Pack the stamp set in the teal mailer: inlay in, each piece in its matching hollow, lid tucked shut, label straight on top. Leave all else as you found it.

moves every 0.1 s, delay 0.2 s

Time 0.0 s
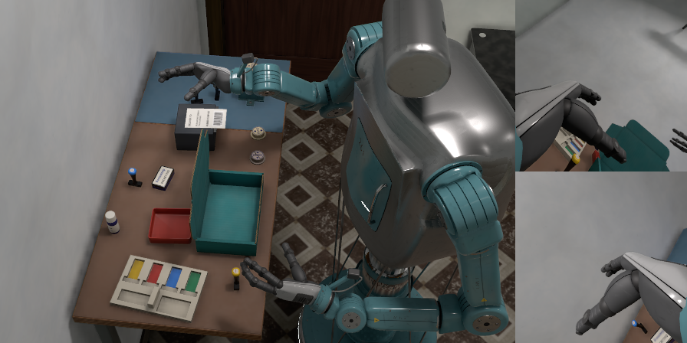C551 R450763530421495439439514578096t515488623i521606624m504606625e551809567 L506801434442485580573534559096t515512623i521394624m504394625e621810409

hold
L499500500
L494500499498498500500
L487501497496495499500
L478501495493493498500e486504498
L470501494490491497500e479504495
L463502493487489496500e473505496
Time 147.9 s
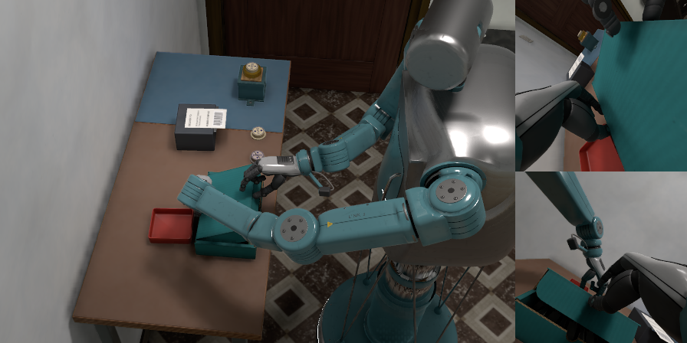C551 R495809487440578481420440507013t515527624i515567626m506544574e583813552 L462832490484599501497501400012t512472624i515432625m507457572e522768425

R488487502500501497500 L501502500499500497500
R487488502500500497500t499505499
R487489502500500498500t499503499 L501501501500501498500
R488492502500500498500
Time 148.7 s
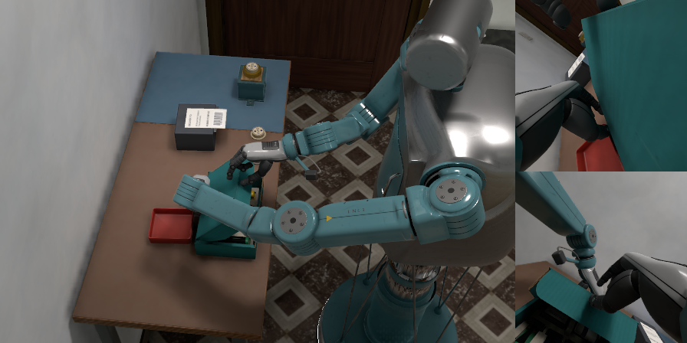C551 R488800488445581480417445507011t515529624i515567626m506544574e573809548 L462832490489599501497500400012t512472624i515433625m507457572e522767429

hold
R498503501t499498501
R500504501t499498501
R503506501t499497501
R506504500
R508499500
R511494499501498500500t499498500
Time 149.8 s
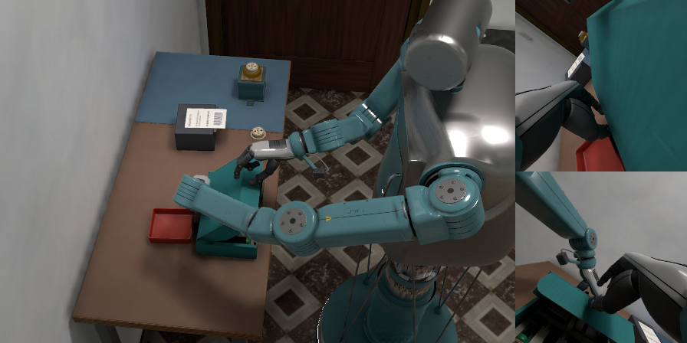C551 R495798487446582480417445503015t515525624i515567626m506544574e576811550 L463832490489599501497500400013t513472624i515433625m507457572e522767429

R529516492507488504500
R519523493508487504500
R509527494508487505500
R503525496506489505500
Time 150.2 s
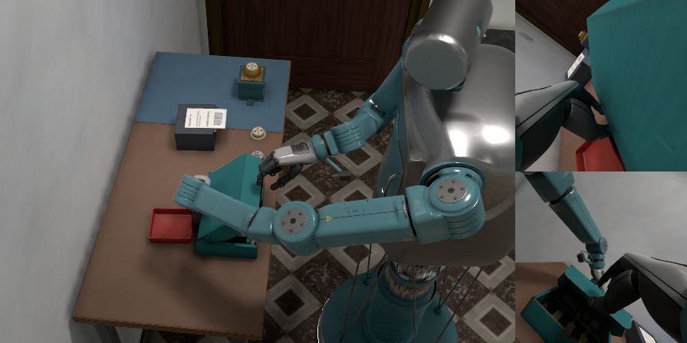C551 R509803484445581480420442483014t515526624i515567626m506544574e583811559 L463832490489599501497500400013t513472625i515433625m507457572e522767429

R501519497504492504500e500496516
R500510498502496502500
R500504500
R500501500 Li500501500
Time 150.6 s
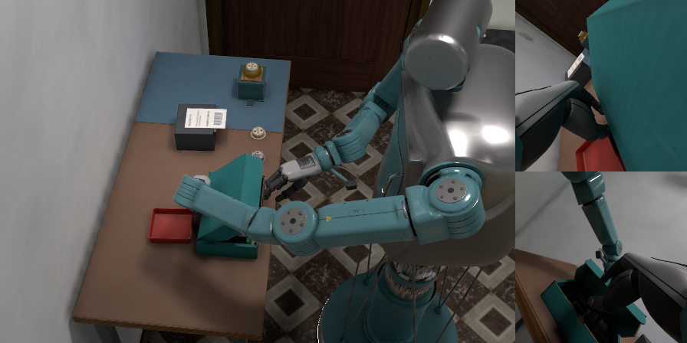C551 R510812482443579479428439467014t515526624i515567626m506544574e584810565 L463832490489599501497500400013t514472625i515433625m507457572e522767429

hold
R500500500501499501500
R501503501502495504500
R502506501504492507500
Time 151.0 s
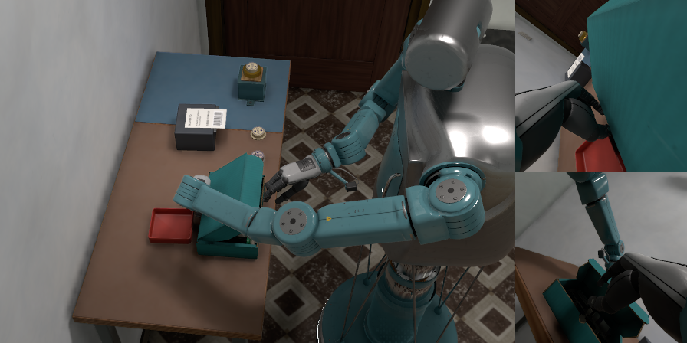C551 R510813482443579478428439467014t515526624i515567626m506544574e584810566 L463832490489599501497500400013t514472625i515433625m507457572e522767429

R502509501506489510500
R502509501507488511500
R501509501507488511500
R500509501507488511500
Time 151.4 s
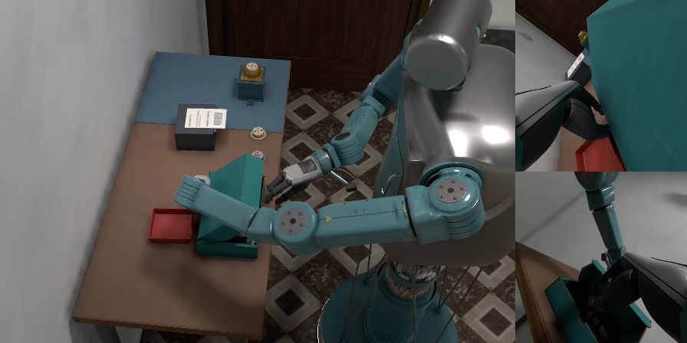C551 R510815482437573476441434454014t515526624i515567626m506544574e584807573 L463832490489599501497500400012t514472625i515433625m507457572e522767429

R499509501508488511500
R498508501509488511500
R496507500510489512500
R495506499510490512500
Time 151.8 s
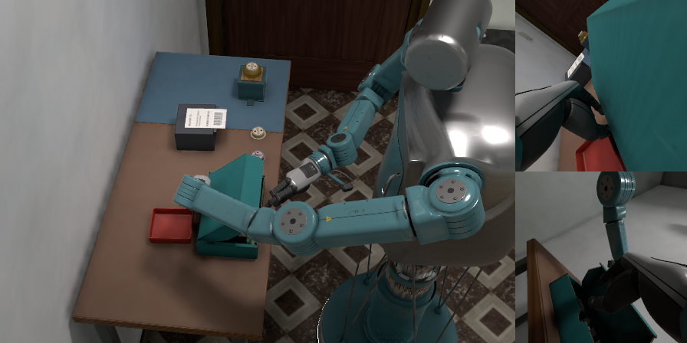C551 R510819483430565472462432438014t515526624i515567626m506544574e583804578 L463832490489599501497500400012t514472625i515433625m507457572e522767429

R493507499510491511500
R491506499510491511500
R490505498511491512500
R488505498511491512500
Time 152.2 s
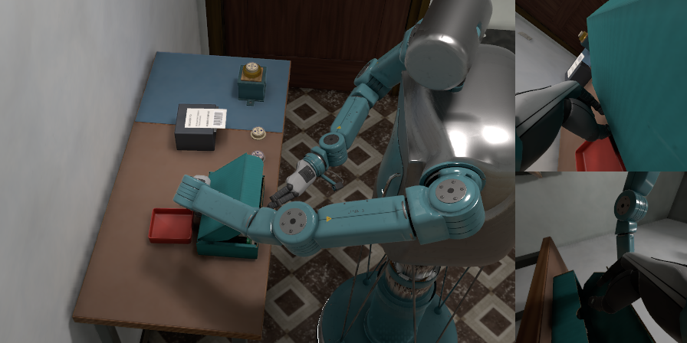C551 R507821482423556470484437424014t515526624i515567626m506544574e580802580 L463832490489599501497500400012t514472625i515433625m507457572e522767429

R486507497511491511500
R484508497511492511500
R481509498511493509500
R479510500511495506500
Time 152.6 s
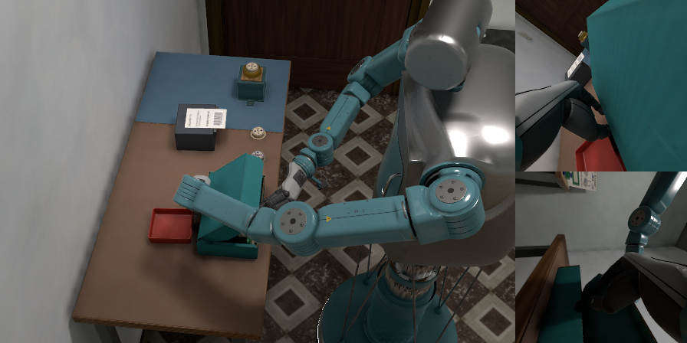C551 R502823481418547468505450414014t515526624i515567626m506544574e574801579 L463832490489599501497500400012t514472625i515433625m507457572e522767429

R479510501510498502500
R480512501509502497500
R482512500508506492500
R485513499506510489500e462471493
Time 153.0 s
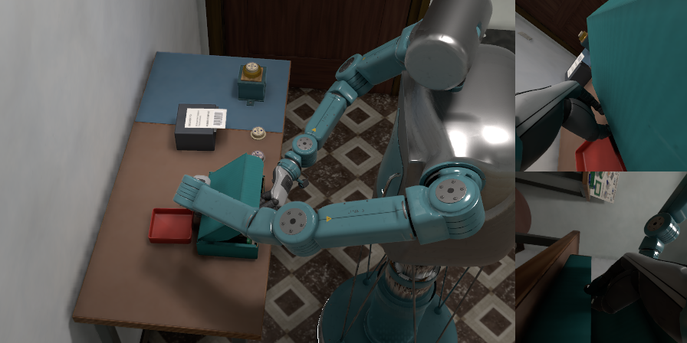C551 R493828481416546470513464408014t515526624i515567626m506544574e562794578 L463832490489599501497500400012t514472625i515433625m507457572e522767429

R490512498504512488500
R494511497503513487500
R496509497502511488500
R497506497502509491500
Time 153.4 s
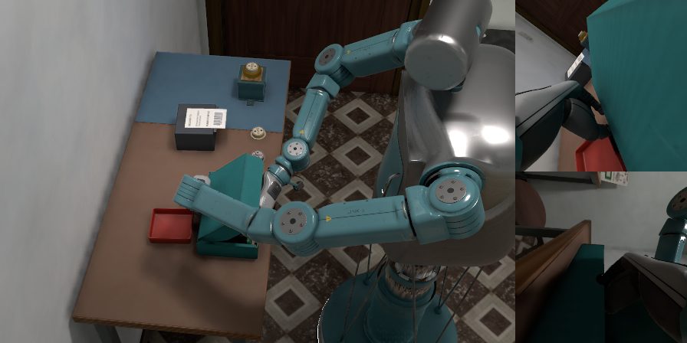C551 R487833481421560487494471404014t515526624i515567626m506544574e549785573 L463832490489599501497500400012t514472625i515433625m507457572e522767429

R499503497501505495500
R500501497
R500501497
R500500497
